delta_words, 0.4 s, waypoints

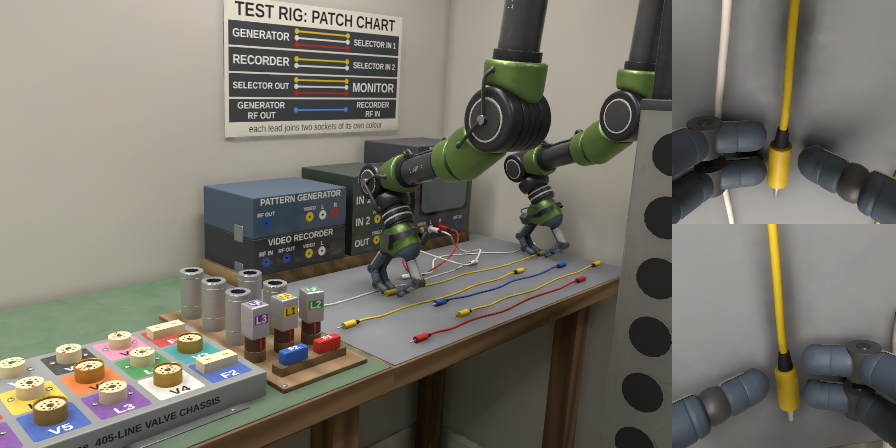R 526 414 1557, 3 100 8, -64 -5 77, 17, tips 0 -17 127, 12 18 130, -12 17 131. L 126 415 1224, -8 100 0, 64 5 -77, 16, tips 0 16 126, 12 -18 129, -12 -16 130. Base. Camera 413, 1 21 98, 100 -3 0

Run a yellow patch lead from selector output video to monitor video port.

R left 1 down 7 tipaway 0 close 10t500503503i500493501m500491500 L left 1 down 6 away 1 tipaway 0 close 16t500490495i500511496m500511496 B500500500
